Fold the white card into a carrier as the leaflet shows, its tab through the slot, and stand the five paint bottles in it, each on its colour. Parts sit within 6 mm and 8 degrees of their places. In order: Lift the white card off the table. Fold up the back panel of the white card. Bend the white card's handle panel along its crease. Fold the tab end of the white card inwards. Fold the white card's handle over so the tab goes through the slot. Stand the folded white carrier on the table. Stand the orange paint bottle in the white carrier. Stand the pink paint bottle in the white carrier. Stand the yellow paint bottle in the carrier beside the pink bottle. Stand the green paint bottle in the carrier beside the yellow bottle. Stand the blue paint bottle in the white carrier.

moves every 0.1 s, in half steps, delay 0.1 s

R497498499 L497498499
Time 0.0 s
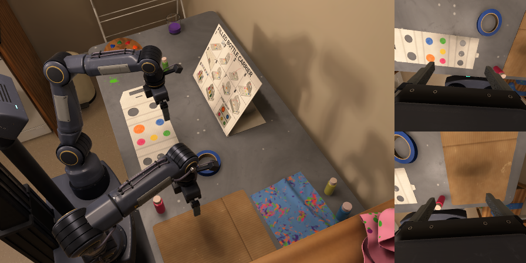C553 R478757372500600500537500407110e419693321 L452742457500600500537500407110e374693463

R497496499 L497496499
R498488501e501490502 L497488499e500490500
R498478501e501478502 L497478499e500478500
R498468501e502466499 L499468498e500466500
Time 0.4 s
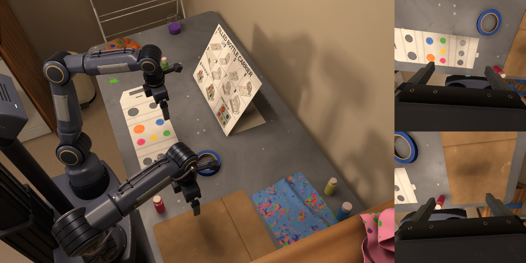C553 R478754373500600500538500407110e419691322 L452740457500600500537500407110e374691463

R499460498e502460499 L500460500e502460499
R499450498e500458500 L498450501e502458499
R497444499e500458500 L497444499e502458499
R498448501e500458500 L497450499e503458501
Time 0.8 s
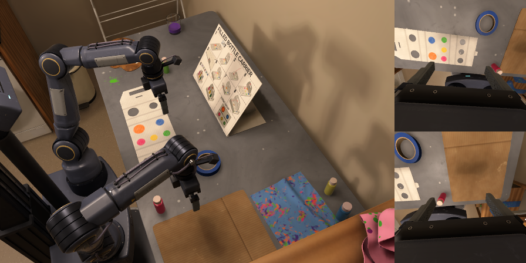C553 R478744372500600500537500407110e419682321 L452730457500600500537500407110e375682462

R497456499e501458502 L497456499e501458502
R497460499e501458502 L498458501e500458500
R497460499e500456500 L497458499e500456500
R497456499e500456500 L497458499e500456500
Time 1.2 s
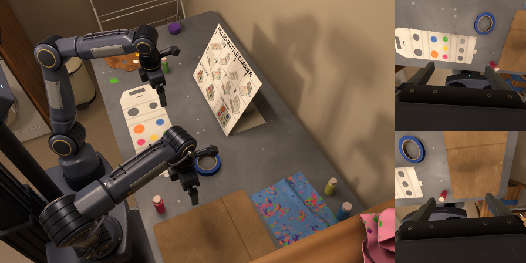C553 R478735372500600500537500407110e419673321 L452721456500600500537500407110e375673462

R497454499e500456500 L497456499e500456500
R498452501e501456502 L500452500e502456499
R498458501e501456502 L499456498e502456499
R497458499e502456499 L497456499e500456500
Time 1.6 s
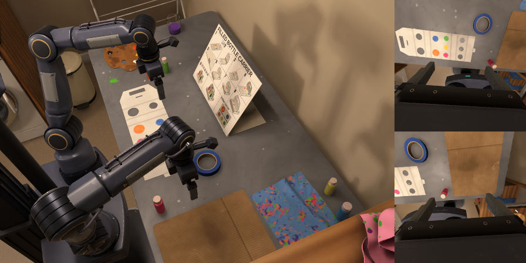C553 R478726373500600500538500407110e419664322 L452711456500600500537500407110e375664462

R497456499e502456499 L497456499e500456500
R499454498e500456500 L498454501e501456502
R497456499e501456502 L498458501e501458502
R497454499e500456500 L498456501e500456500
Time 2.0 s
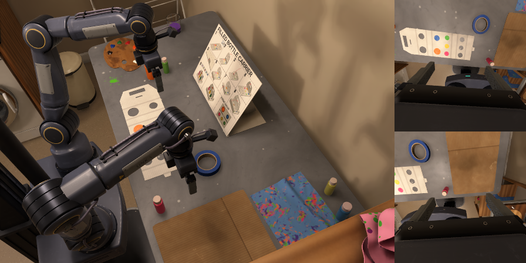C553 R478717372500600500537500407110e419655321 L452702457500600500537500407110e375655463

R497454499e500456500 L497454499e500456500
R497456499e501456502 L496454497e500456500
R498456501e501458502 L497456499e500458500
R498456501e503458501 L497458499e502458499
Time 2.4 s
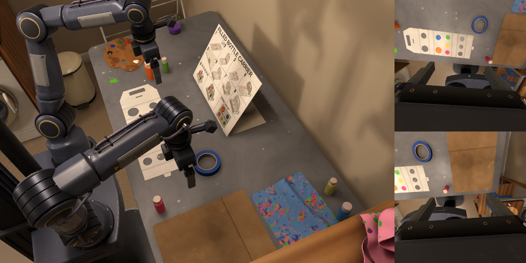C553 R478708373500600500538500407110e418646322 L452693457500600500537500407110e375646463

R497462499e502458499 L497462499e500458500
R497472499e500458500 L497470499e500458500
R497480499e501470502 L498478501e500470500
R498490501 L497490499e500488500
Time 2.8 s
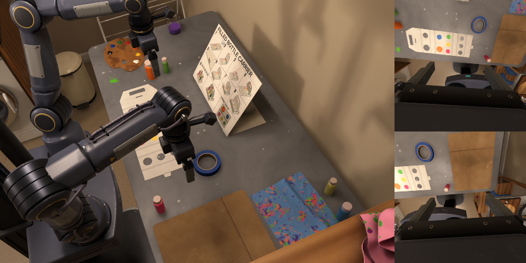C553 R478701373500600500538500407110e419637322 L452687457500600500537500407110e374637462

R499496498
hold
R497496499
hold
R498498501502500499460 L498500501500500500468
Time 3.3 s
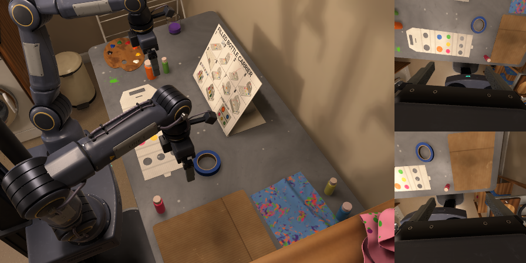C553 R478701372500600500537500407110e419637322 L452687456500600500537500407110e374637463

R498506510508500503460 L493516508
R497516520516498505460 L487538518
R496520527531498511460 L480564531500494500500
R494516528544498515460 L474582541500486500500
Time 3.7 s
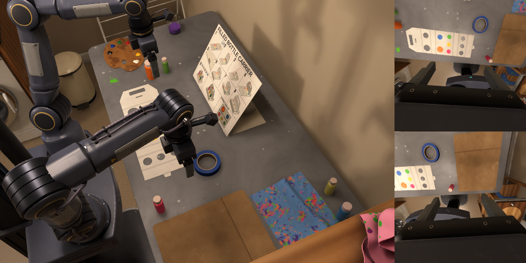C553 R478704376496599512538513408076e419638321 L450694460500600500539500408091e372637464

R494512528552498518469 L470596545500474500500
R494508528554496517500 L469598548502464499500
R494508528557496518500 L469602548502454499500
R496506527557496518500 L470600547499450498500
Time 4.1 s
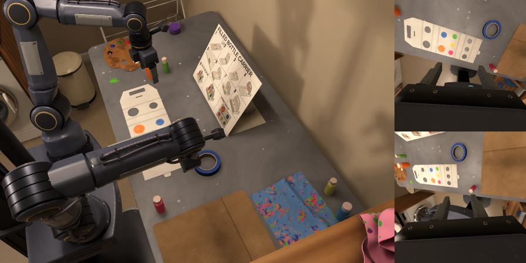C553 R477707382483586548536551422045e419638320 L444715470500600500560500420078e368638465

R495506525555498519500 L469602548500446500500
R495504525555498519500 L470600547500446500500
R494504523555496519500 L470602547502446499500
R496502522557496518500 L470602550502446499500
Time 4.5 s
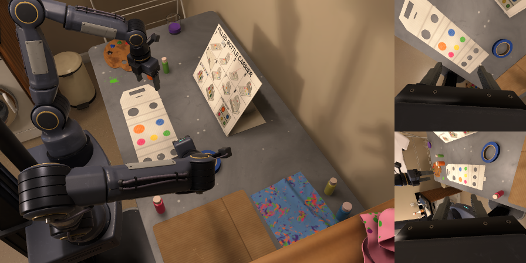C553 R477708387472558576528581449045e426640320 L439737480500600500586500449078e372639467

R496500522557496518500 L469600548500448500500
R497500520555496519500 L469602548500448500500
R497502520555496519500 L469602548502446499500
R496504518550498517500 L470600550502446499500
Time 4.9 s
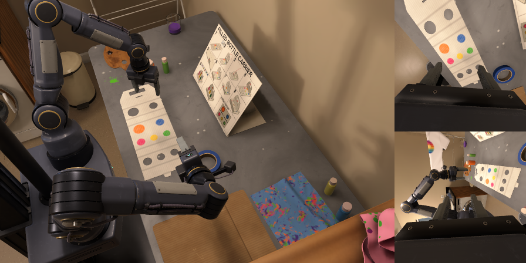C553 R477709392464520591518597486045e440646320 L433759490500600500599500485078e382643472

R497510520536498513500 L467596553500446500500
R499514519522498507500 L464592557500448500500
R498510514 L462592561502454499500
R497504506503500501500 L461588563502462499500
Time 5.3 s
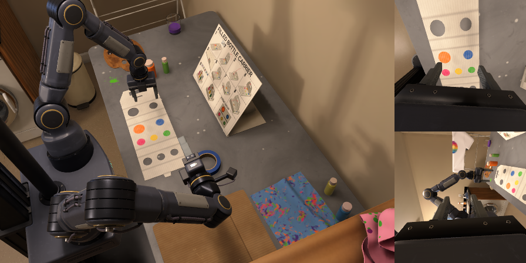C553 R477711395463500593511599505045e450653321 L426779502500600500597500522078e394652481

L459584564500472500500
L462576565500484500500
L469558552
L475542538
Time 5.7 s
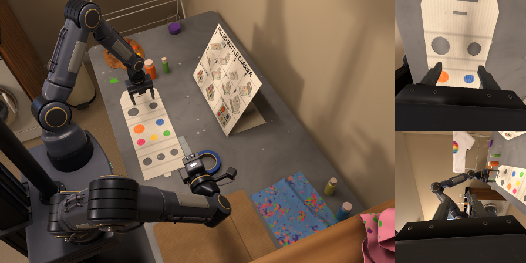C553 R476711396463500593511599505045e450653321 L418795515499600500593501536078e397665493

L486520521
hold
hold
hold
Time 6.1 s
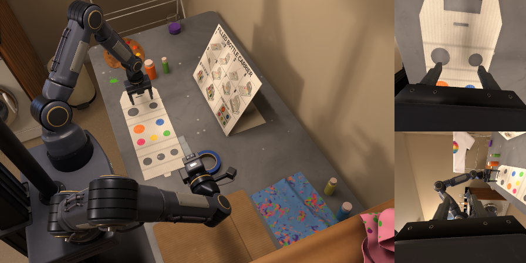C553 R476711396463500593511599505045e450653321 L417798518499600500594501535078e397667496

L499498498
hold
R496498497
R496496497
hold
L499498498
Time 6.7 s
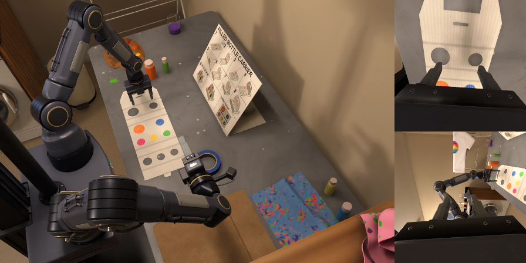C553 R476711396463500593511599505045e450653321 L417798518499600500594501535078e397667495

hold
hold
L496520500499498498500
L494542501
L494552501500496500500
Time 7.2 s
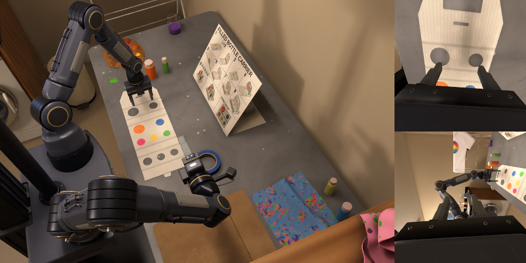C553 R476711396463500593511599505045e450653321 L416802518500600500593500536078e398670498

L497544499
L497534499
L497524499
L497512499
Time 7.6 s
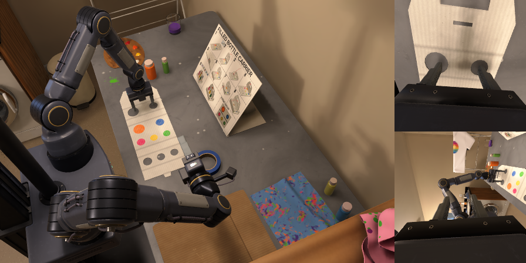C553 R476711396463500593511599505045e450653321 L416810518500600500593501537078e401677500

hold
hold
L499500498500500500460
L499500498500500500460
L500498500502500499460
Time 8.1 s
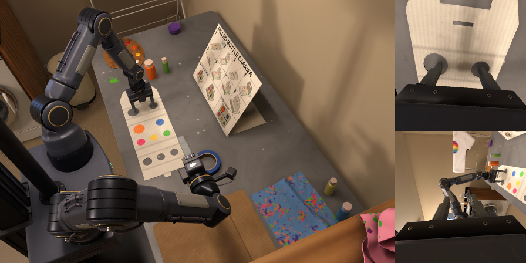C553 R476711396463500593511599505045e450653321 L416811518500600500593501537078e401678501

hold
L497498499500500500460
L497500499500500500460
L499500498500500500460
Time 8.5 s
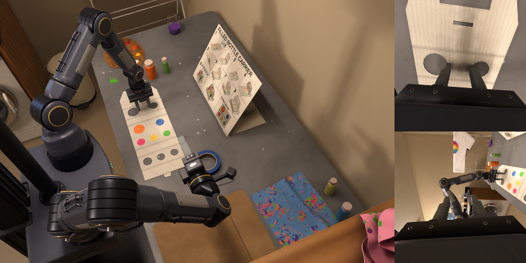C553 R476711396463500593511599505045e450653321 L416811518500600500593500537036e401677501

L499498498
hold
hold
hold
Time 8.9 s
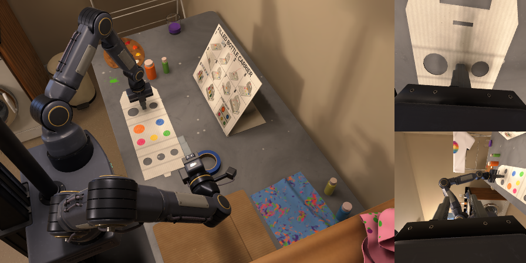C553 R476711396463500593511599505045e450653321 L416811518500600500593500537000e401677500

hold
L499498498500500500540
L499498498500500500540
L499500498500500500540
L497500499500500500540
L498498501500500500540
L498498501499500498540
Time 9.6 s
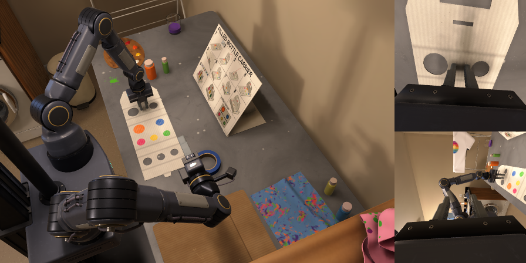C553 R476711396463500593511599505045e450653321 L416811518499600500593500537032e401677500

L500498500499500498539
hold
hold
hold
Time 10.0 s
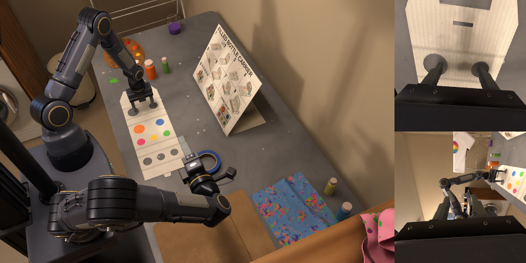C553 R476711396463500593511599505045e450653321 L416811519500600500593500538078e401677501

L497502499500502500500
L496506497500504500500
L496508497500504500500
hold
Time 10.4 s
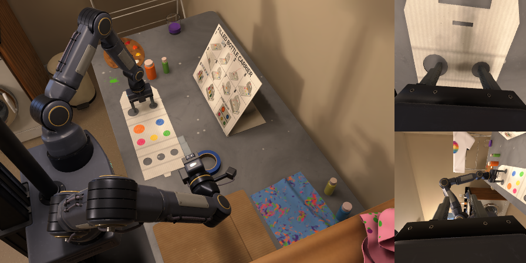C553 R476711396463500593511599505045e450653321 L416812518500600500593500535078e401678501

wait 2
L497500499500500500460
L497500499500500500460
L497500499501500502460
hold
L499500498500500500500
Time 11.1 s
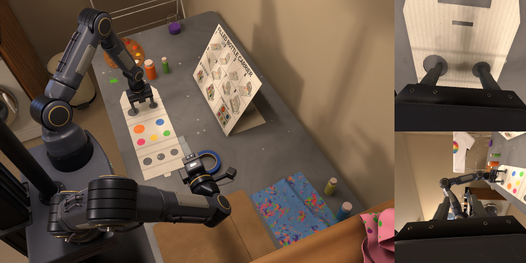C553 R476711396463500593511599505045e450653321 L416812518500600500594500535070e401678501

L497500499500500500460
L497500499500500500490
L497500499500500500490
L497500499500500500490
hold
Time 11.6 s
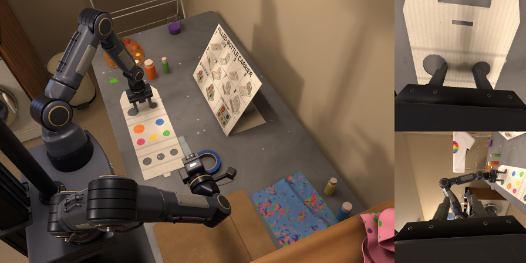C553 R476711396463500593511599505045e450653321 L416812518500600500594500535056e401678501

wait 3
L500482500
L500462500
L499436498
L499418498
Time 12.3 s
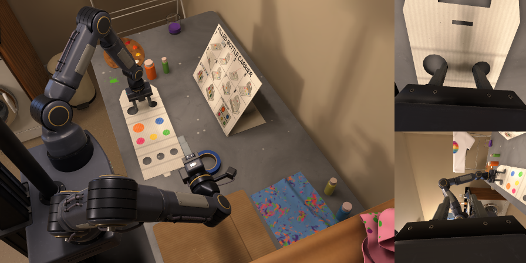C553 R476711396463500593511599505045e450653321 L416807518500600500594500535056e399672498

L503402496e463428463
L511396490e461426455
L520394478
L530400466
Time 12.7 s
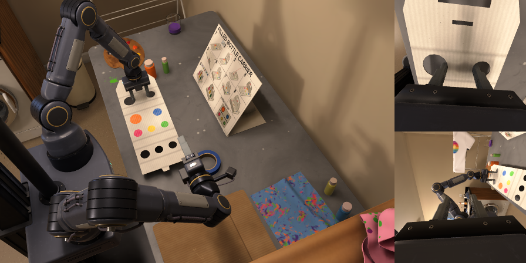C553 R476711396463500593511599505045e450652321 L417786517500600500594499535055e391656489

L542410455
L554420447
L562430438
L567438433
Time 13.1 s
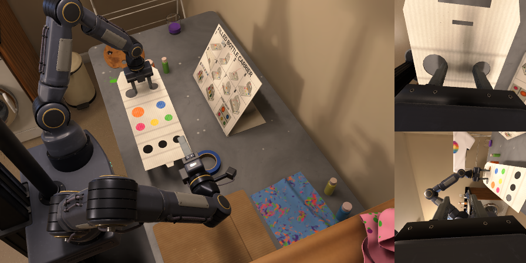C553 R476711396463500593511599505045e450652321 L427768507500600500594500535055e388647477

L569440433
L569442433
L567444433500508500500
L566446436500518500500
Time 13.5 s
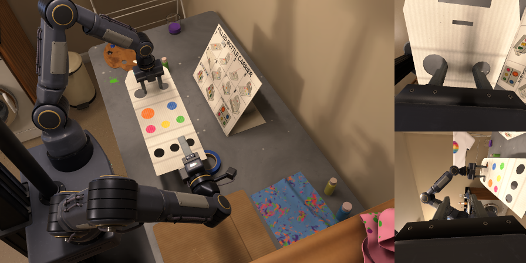C553 R476711396463500593511599505045e450652321 L442756493500600500594500535055e389643469

L562448441500532500500
L556452444498542501500
L550456449497548499500
L547458453499548498500
